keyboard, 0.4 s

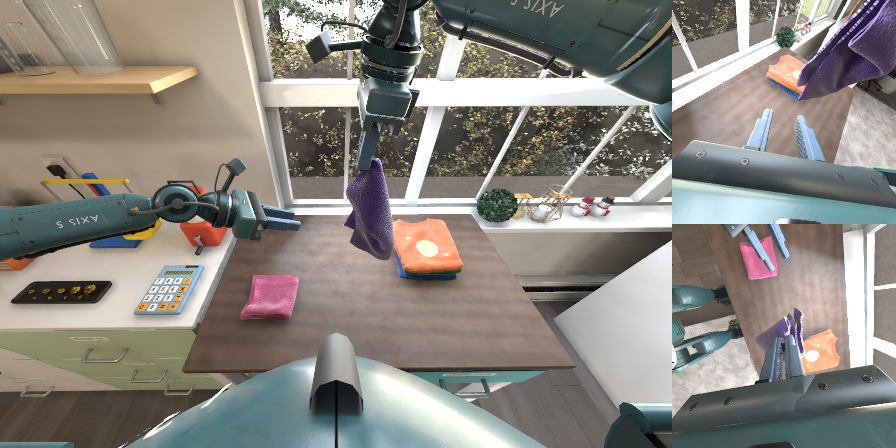R 45 172 338, -13 98 12, 0 -12 99, 6. L -100 334 369, 79 50 35, 44 -7 -90, 32. Base. Head 0 43. Camera 1378, 0 68 73, 100 0 0

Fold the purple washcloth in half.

R> x2 L> d16 r2 w1 i4 e4 l3
